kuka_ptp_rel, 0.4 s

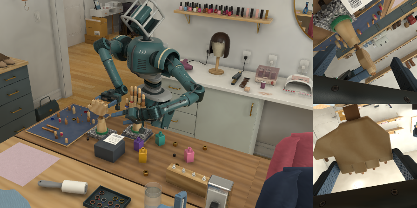R joints 111 -23 -139 95 -164 84 -34, 522 140 203, 96 28 2, -28 96 0, 95. L joints 46 68 -52 86 142 -55 -129, 522 287 162, 37 -85 -38, 72 0 70, 100. Torso joints 437. Base. Camera 1450 1360 960, -67 -59 -45, -67 74 3

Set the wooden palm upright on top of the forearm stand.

R: PTP_REL {A1 0.13, A2 -0.81, A3 -1.55, A4 0.07, A5 -0.09, A6 -0.56, A7 1.95}
R: GRIP(85.8)
L: PTP_REL {A1 -0.10, A2 -0.18, A3 -0.04, A4 -0.23, A5 -0.02, A6 -0.01, A7 -0.18}
SET_torso({t1 1.5})
